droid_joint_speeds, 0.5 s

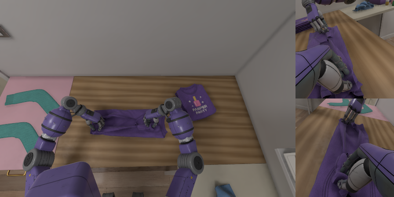R joints 102 37 -48 68 98 -98 -41, 557 -190 43, -34 0 -94, 25 96 -9, 17, tips 15 30 124, 21 63 125, 4 63 125, -13 63 121. L joints 104 31 -55 64 106 -100 -50, 541 135 36, -37 0 -93, 0 100 0, 17, tips 15 -31 125, 21 -63 126, 4 -63 125, -13 -63 121. Torso joints 283. Base. Camera 296 -143 903, 46 -3 -89, -2 -100 3

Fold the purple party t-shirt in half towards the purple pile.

[0.06, -0.01, 0.02, -0.02, -0.02, 0.00, -0.04, 0.67, 0.000, -0.012, 0.000, 0.000, 0.012, 0.000, 0.000, 0.012, 0.000, 0.000, 0.011, 0.000, 0.07, -0.01, 0.02, -0.01, -0.05, 0.03, 0.01, 0.70, 0.000, 0.013, 0.000, 0.000, -0.011, 0.000, 0.000, -0.012, 0.000, 0.000, -0.011, 0.000, 0.000, 0.000, 0.000, 0.000]
